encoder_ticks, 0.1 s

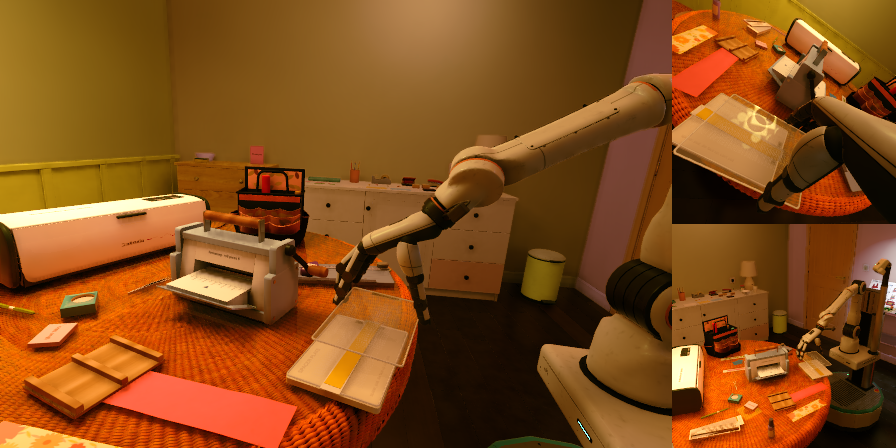R joints -8 -11 129 -26 30 28, 553 64 64, 3 9 -100, 98 -22 1, 136, tips 21 -17 175, 30 149 177, 6 147 178, -17 150 173, -39 141 149. Torso joints 285. Base. Camera 542 663 363, 17 -96 -24, -98 -19 5
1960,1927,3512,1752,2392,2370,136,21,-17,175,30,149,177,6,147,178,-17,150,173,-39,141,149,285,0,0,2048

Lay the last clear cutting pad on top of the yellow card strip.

1924,1938,3502,1718,2400,2428,129,21,17,181,30,130,182,5,137,179,-17,146,174,-39,140,149,285,0,0,2048
